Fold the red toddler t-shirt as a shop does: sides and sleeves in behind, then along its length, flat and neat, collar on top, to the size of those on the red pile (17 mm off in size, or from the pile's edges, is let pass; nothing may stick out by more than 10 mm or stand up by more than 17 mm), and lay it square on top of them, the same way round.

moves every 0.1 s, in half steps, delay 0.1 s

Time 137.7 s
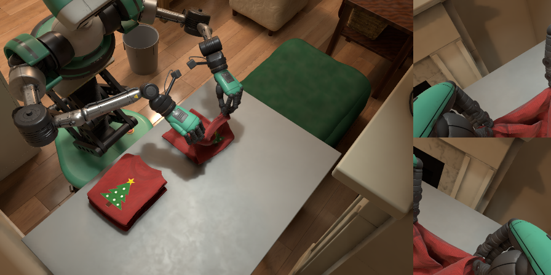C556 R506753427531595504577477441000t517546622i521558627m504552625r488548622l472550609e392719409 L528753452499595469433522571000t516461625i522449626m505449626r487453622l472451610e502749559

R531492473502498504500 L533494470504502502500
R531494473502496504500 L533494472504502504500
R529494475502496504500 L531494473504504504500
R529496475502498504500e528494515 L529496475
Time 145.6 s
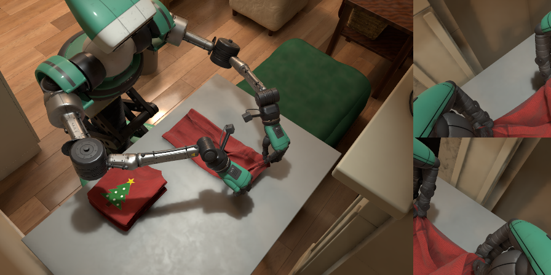C556 R542778395512598517585499447000t517547622i521558627m504552625r488548622l472550609e430730388 L565778419484598487438501579000t516460625i522449626m505449626r487453622l472451610e528752521

R515528486502500502500 L515528486
R513528489 L513526487502502502500
R511524489500500502500 L513526489
R511524491 L511524491
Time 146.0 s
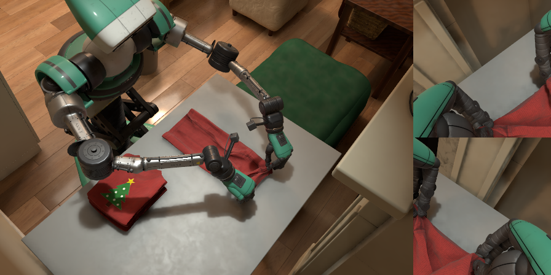C556 R545785392510598518585501447000t517547622i521558627m504552625r488548622l472550609e434733390 L569784416483598488439499579000t516460625i522449626m505449626r487453622l472451610e527753517

R507514493500500500500 L506516495500500500500
L502504498
hold
hold
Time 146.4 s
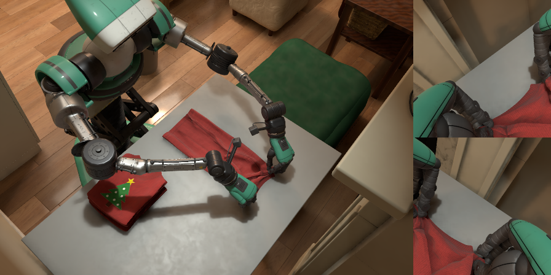C556 R546786391510598519585501447000t517547622i521558627m504553625r488548622l472550609e435734391 L570787415482598488439499579000t516460625i522449626m505449626r487453622l472451610e526753516

hold
R498504498 L500504502
R498508498502500502500 L500508502
R498510496 L500510502
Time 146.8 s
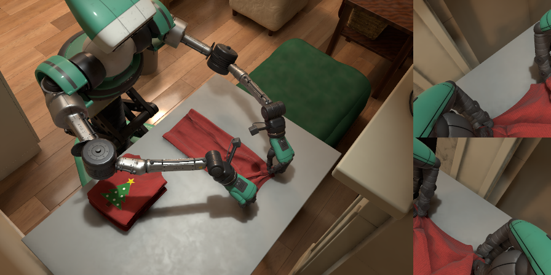C556 R546788391510598519585502447000t517547622i521558627m504553625r488548622l472550609e435734391 L570787416483598488439499579000t516460625i522449626m505449626r487453622l472451610e526753516

R498508496 L500508500500498502500
L500506500
hold
hold
